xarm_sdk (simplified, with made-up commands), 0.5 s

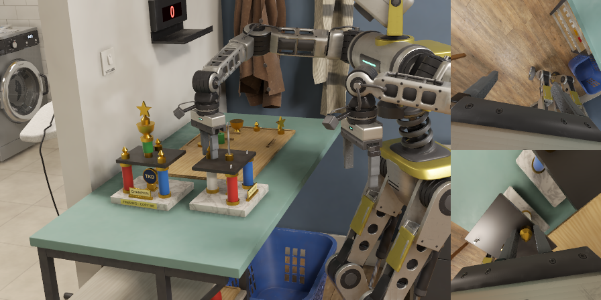R 538 -135 145, 0 0 -100, 33 -94 0, 32. L 308 350 229, 0 0 -100, 0 -100 0, 110. Base. Camera 937 1616 793, -23 -91 -34, -96 26 -5
right.set_servo_cartesian([537.8, -135.4, 144.8, 179.9, 0.3, 19.5])
right.set_gripper_position(247)
left.set_servo_cartesian([307.7, 350.4, 229.3, 179.9, 0.0, 0.0])
left.set_gripper_position(850)
base.move(0.0, 0.0, 0.0)

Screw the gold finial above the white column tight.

right.set_servo_cartesian([538.2, -135.4, 144.9, 180.1, 0.0, 20.5])
right.set_gripper_position(0)
left.set_servo_cartesian([307.4, 350.5, 229.5, 179.9, 0.0, 0.0])
